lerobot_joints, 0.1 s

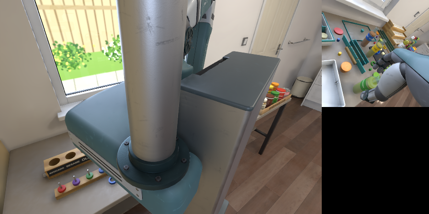R joints 77 65 126 -48 0, 164 -390 1009, 0 0 -100, 22 -98 0, 62, tips 15 9 125, 21 85 125, 4 85 125. Torso joints 980. Base. Camera -153 281 1518, 51 -68 -53, -79 -61 2
{"j1.pos": 77.2, "j2.pos": 65.1, "j3.pos": 126.3, "j4.pos": -48.3, "j5.pos": 0.3, "grip.pos": 64, "thumb_x.pos": 15.3, "thumb_y.pos": 8.6, "thumb_z.pos": 124.7, "index_x.pos": 21.0, "index_y.pos": 85.1, "index_z.pos": 125.4, "middle_x.pos": 4.1, "middle_y.pos": 85.3, "middle_z.pos": 125.1, "t1.pos": 980.4, "forward.pos": 0.0, "left.pos": 0.0, "turn_left.pos": 0.0}

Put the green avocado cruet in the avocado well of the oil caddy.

{"j1.pos": 81.0, "j2.pos": 65.7, "j3.pos": 120.0, "j4.pos": -42.4, "j5.pos": 0.2, "grip.pos": 65, "thumb_x.pos": 15.4, "thumb_y.pos": 8.3, "thumb_z.pos": 124.7, "index_x.pos": 21.1, "index_y.pos": 85.3, "index_z.pos": 125.4, "middle_x.pos": 4.1, "middle_y.pos": 85.4, "middle_z.pos": 125.2, "t1.pos": 980.4, "forward.pos": 0.0, "left.pos": 0.0, "turn_left.pos": 0.0}
